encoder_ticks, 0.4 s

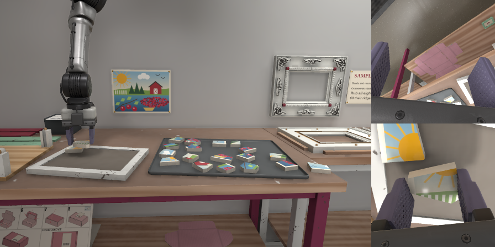R joints 36 68 -108 92 45 -28 -4, 228 -474 65, 0 0 -100, -85 52 0, 53. L joints 48 -2 -61 69 40 -96 56, 525 -64 276, 0 0 -100, 0 -100 0, 94. Torso joints 678. Base. Camera 530 309 292, -68 -70 -21, -71 70 1
2460,2823,824,3094,2564,1729,2008,53,2593,2029,1353,2833,2504,952,2689,94,678,0,0,2048

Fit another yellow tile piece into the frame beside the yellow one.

2482,2792,827,3000,2713,1752,1975,50,2593,2029,1353,2833,2504,952,2689,94,678,0,0,2048
